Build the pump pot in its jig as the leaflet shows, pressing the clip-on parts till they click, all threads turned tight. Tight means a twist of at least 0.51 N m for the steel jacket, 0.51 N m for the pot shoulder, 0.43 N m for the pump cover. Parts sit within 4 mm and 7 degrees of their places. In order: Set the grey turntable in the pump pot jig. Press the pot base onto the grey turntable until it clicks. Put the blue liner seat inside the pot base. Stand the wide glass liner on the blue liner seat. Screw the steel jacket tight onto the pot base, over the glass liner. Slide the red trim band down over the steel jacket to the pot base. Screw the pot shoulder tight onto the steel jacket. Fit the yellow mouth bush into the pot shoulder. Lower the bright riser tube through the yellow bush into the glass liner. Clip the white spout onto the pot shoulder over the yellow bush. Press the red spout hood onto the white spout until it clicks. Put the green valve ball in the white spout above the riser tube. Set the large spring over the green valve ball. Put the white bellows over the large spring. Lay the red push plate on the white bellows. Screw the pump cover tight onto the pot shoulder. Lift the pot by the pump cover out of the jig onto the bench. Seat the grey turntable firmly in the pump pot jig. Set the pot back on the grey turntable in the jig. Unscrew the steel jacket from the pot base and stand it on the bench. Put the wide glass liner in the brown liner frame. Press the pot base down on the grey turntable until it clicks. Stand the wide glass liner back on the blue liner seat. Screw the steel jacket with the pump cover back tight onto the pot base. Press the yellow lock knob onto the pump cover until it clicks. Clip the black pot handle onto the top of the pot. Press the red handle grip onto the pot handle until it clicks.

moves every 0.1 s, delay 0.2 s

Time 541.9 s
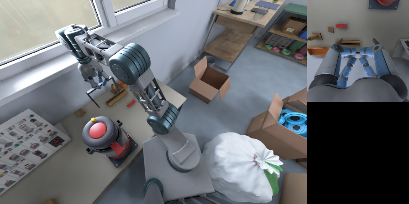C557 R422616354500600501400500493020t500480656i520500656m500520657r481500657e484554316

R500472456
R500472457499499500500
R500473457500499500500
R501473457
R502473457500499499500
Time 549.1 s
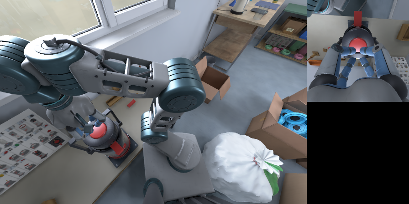C557 R443595286497600501400498491025t500478657i522500657m500522658r478500657e515547290

Rt500487501i515500501m500515500r485500500
Rt500494501i508500501m500507500r492500500
Ri502500500r498500500
Ri498500500
R500496500t500501500m500499500
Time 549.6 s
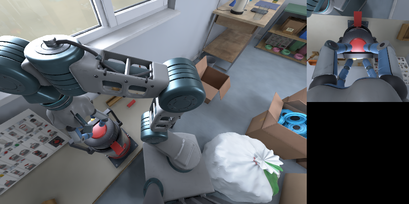C557 R443595286498600501400498490053t500464657i536500657m500536657r464500657e515547290

R500489500i499500500m500499500r501500500
R500484500
R501484500
R501487500
hold
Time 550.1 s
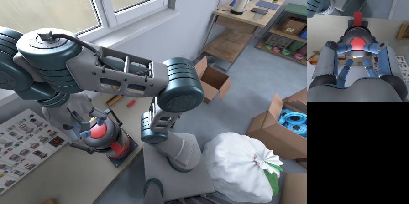C557 R443590286497600501400497490050t500465658i535500657m500535657r465500657e514547290

hold
hold
R498488506t500492500i508500500m500508500r492500500
R496479515
R492492530
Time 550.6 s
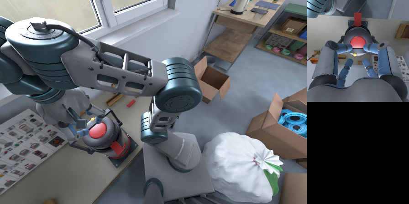C557 R443587287498600501400498490050t500465658i535500657m500535657r465500657e512547290

R489512543
R487526548501500500500
R488532545
R492527532
R496519521
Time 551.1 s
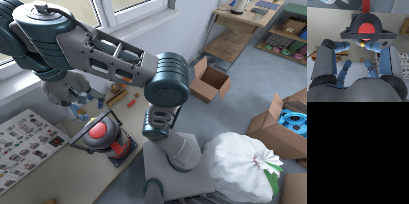C557 R438590305498600501400498490066t500457658i542500657m500542657r458500657e507546295

R498514516
R498513516e495500494
R497513516e490500481
R497517518e489500482
R500526529e489500497
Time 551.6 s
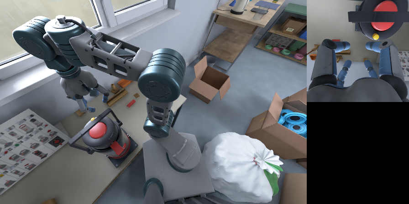C557 R436600317498600501400498490066t500457658i542500657m500543657r457500657e504546293

R503535541500503500500
R505540544500509500500
R507540542500517500500
R511540541500527500500
R515540542500533500500
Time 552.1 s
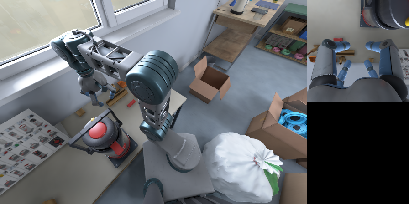C557 R437617335498600500400498499066t500457658i543500657m500543657r457500657e499546298

R518540541501536500500
R520540539501536500500
R520542536500536500500
R519545533500536500500
R517549529500536499500
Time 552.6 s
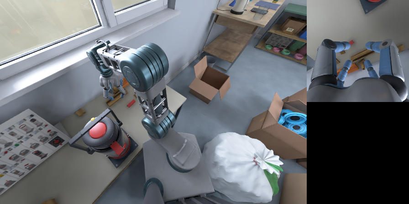C557 R445639356499600500418499557066t500457658i543500657m500543657r457500657e494549310

R514551525501536499500
R511553520501536500500
R509552514501532500500
R506547509501523500500
R503539505501515500500
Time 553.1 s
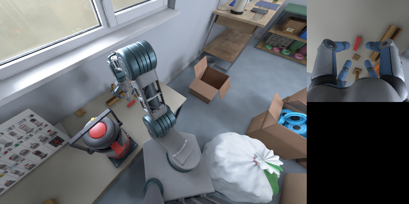C557 R453666370500600499470501596066t500457658i543500657m500543657r457500657e486557326

R501530502
R500521501501502500500
R500510500
hold
R501500499500500500500
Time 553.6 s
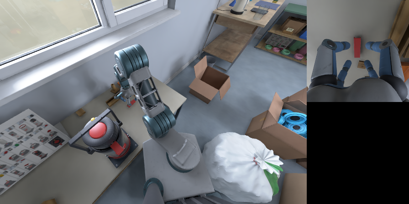C557 R454683372500600500489500599066t500457658i543500657m500543657r457500657e481563333

hold
hold
R500510499
R500520498
R500522499
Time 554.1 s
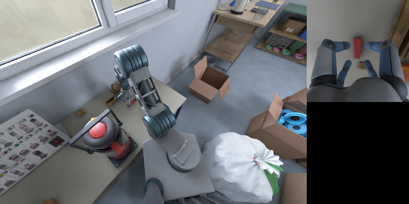C557 R454685371500600500489500599066t500457658i543500657m500543657r457500657e481564334

R500517499
R501509499
hold
R500500500
hold
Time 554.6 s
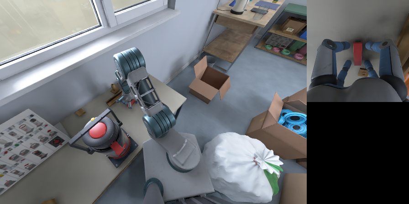C557 R454692371500600500489500599066t500457658i543500657m500543657r457500657e478568337

Rt500506500i494500500m500494500r505500500
Rt500512500i488500500m500488500r511500500
Rt500512500m500488500r511500500
Rt500512500i488500500m500488500r511500500
Rt500512500i488500500m500488500r511500500
Rt500512500i488500500m500488500r511500500
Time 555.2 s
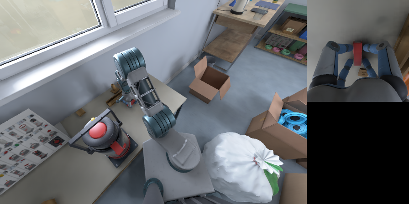C557 R454692371500600500489500599042t500470658i531500657m500531657r468500657e478568337

Rt500502499i499500499m500499499r503500500
Rt500509494i487500493m500487493r512500494
Rt500517490i474500486m500475486r524500487
Rt500523487i466500480m500467480r531500481
Rt500521489i468500482m500469482r530500483
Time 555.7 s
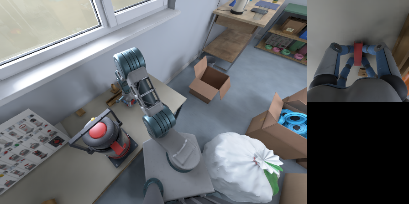C557 R454692371500600500489500599033t500474657i527500657m500526657r473500657e478568337

hold
Rr528500484
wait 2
R499487498
R497473495
R493463487
R489459480
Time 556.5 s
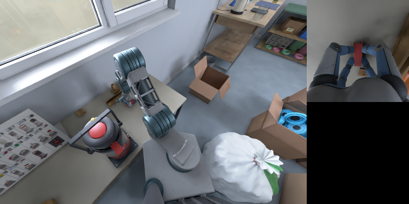C557 R454688370500600500489500599031t500475656i527500657m500526657r474500656e480564333

R486458476
R485458474
R485459473
R485460473
R484460472e505489467
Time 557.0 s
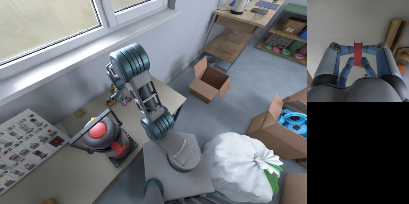C557 R447666359500600501489499599031t500475656i527500657m500526657r474500656e484553316

R484460472
R485460471
R487460471
R489459471
R491459470m501469483
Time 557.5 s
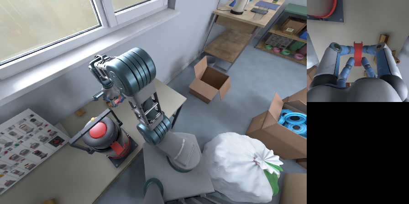C557 R439645344500600500489499599031t500475656i527500657m500526657r474500656e489548299

R493459470t500520491m501469483
R495459469m501469483
R497459469m501469483
R498459469i468500482m502470483
R500459469t500520490m502470483
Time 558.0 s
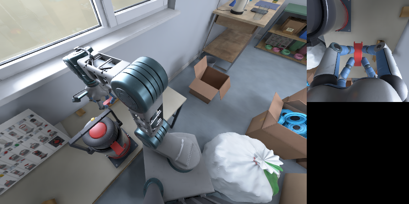C557 R436623328500600501489499599031t500475657i527500657m500526657r474500656e496546287

R502459469499501499500m502470483
R505460469m502470483
R506460469m502469483
R507461468m502469483
R508461467m502470483
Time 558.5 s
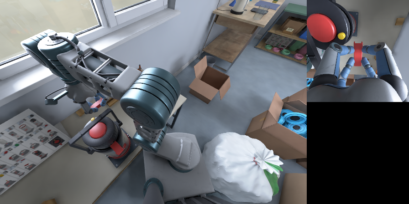C557 R437601311500600500490500599031t500475657i527500657m500526657r474500656e502546279

R509463465m502470483
R509467465m502470483
R508483467m502469483
R507500472m502470483
R505512483m502470483
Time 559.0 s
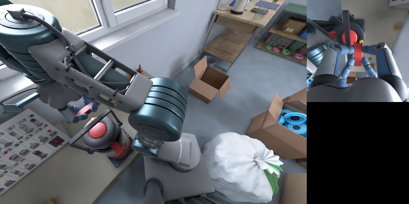C557 R441582293500600500490500599031t500475657i526500657m500526657r474500656e505547273

R502516493m502470483
R500512499m502469483
Rm502469483r529500484
Rm502470483
R500500500m502470482
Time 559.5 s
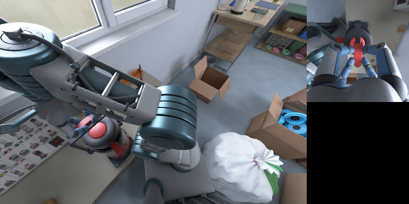C557 R443587286501600500490500599031t500475657i526500657m500526657r474500656e508547271

Rm503470483
R500501499m503469483
R500502499500499500500m503470483
R500504499m503470483
R500505500i468500481m503470482
R501505500m503470483
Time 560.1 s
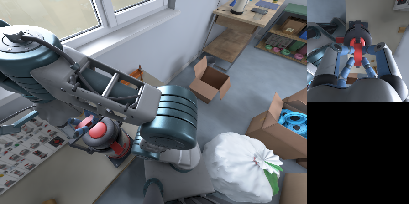C557 R443588286501600500489500599031t500475657i526500657m500526657r474500656e509547271

R501504500m503470483
R500504500m503470483
R500505500t501519491m503470483
R500505500m503470483
R500505500m503470483
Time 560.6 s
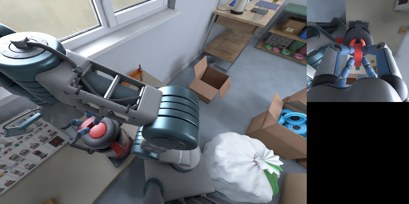C557 R443591286501600500489500599031t500475657i526500657m500526657r474500657e510547270

R500505500m503470483
R500505500m503470483
R501505500m503470483
R501504500m503470483
R500500500m503470483
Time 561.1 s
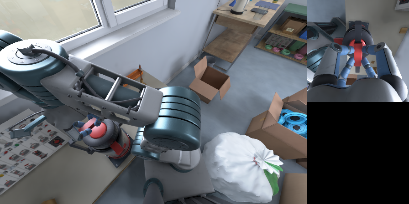C557 R443594286501600500489500599032t500475657i526500657m500526657r474500657e510548270

R500500500500500500500m503470483
Rm503470483
Rm503470483
Rt501519491m503470483
Rt501519491m503470483
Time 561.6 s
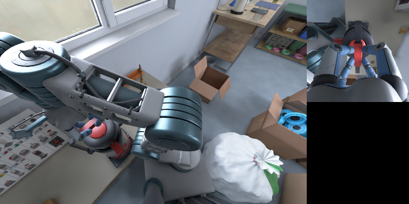C557 R443594286500600500489500599032t500475657i526500657m500525657r474500657e511548270

Rt501519491m503470483
R500501500t501519491m503470483
R500504500t501519491m503470483
R500506500t501519491m503470483
R500507500t501519491m503470483
R500508501t501519491m504470483
R500510501t500521490i469500483
hold
R499509500
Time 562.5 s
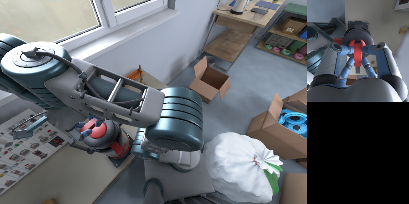C557 R443594286500600500489500599031t500475657i526500657m500525656r474500656e511548270

hold
hold
R500507500
R500504500
R500502501
R500500501
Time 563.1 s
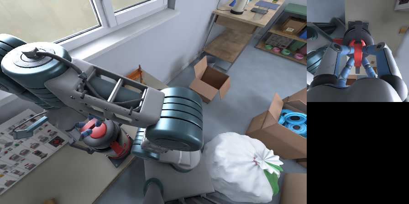C557 R443594286500600500489500599031t500475657i526500657m500525656r474500656e511548270

R500500500
R500500500
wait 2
Rt500515493i477500489m500478489r521500489
Rt500504498i493500497m500493497r506500497
Rt500499500i501500500m500501500r499500500
Rt500497500i503500500m500503500r497500500
R500500500t500494500i505500500m500505500r495500500
Rt500487500i513500500m500513500r487500500
Rt500486500i514500500m500514500r486500500
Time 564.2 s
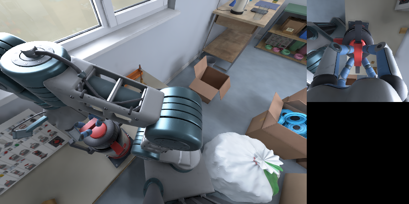C557 R443594286500600500489500599037t500472657i529500657m500528657r471500657e511548270

Rt500492500i508500500m500509500r491500500
Rt500498500i502500500m500503500r498500500
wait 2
Ri499500500
R500498500
R500491500
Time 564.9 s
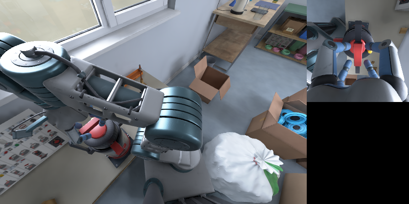C557 R443594286500600500489500599061t500460657i540500657m500540657r460500657e511548270

R500485500
R500484500
R501487500
R501492500
hold
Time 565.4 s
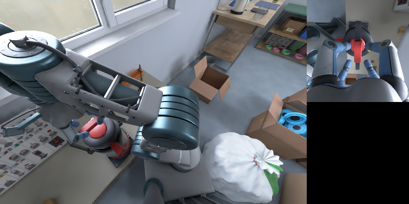C557 R443588286500600500489500599061t500460657i540500657m500540657r460500657e509547271

hold
R501499501
R509492502
R519484504
R533484507
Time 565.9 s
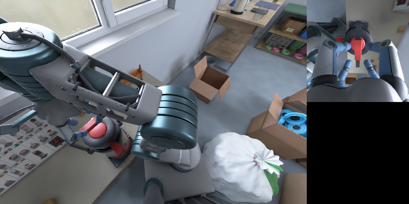C557 R445585286500600500489500599061t500460657i540500657m500540657r460500657e510547271

R545490509
R551496510
R550500510
R539504508
R527506506e507510473
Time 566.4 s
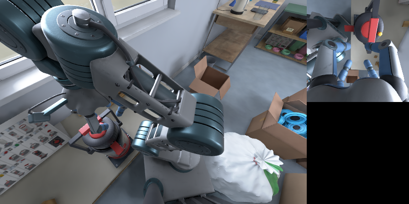C557 R467581291499600500489500599061t500460657i540500657m500540657r460500657e525553269

R521506504e489507453
R518508501e486506454
R515513502e494507471
R510512503e500506486
hold
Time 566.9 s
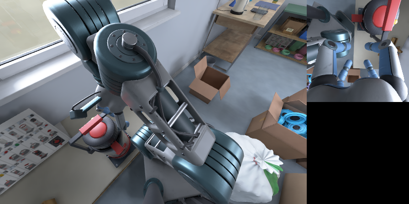C557 R479586293500600499489501599061t500460657i540500657m500540657r460500657e525558252

R501501500
hold
hold
hold
hold
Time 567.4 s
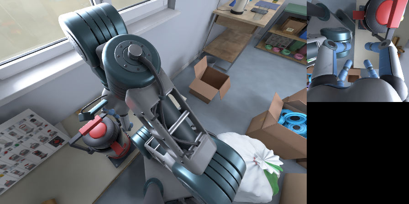C557 R480587293500600500489500599061t500460657i540500657m500540657r460500657e525559250

hold
hold
hold
hold
hold
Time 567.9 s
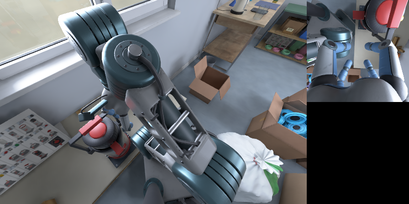C557 R480587293500600500489500599061t500460657i540500657m500540657r460500657e525559251

done
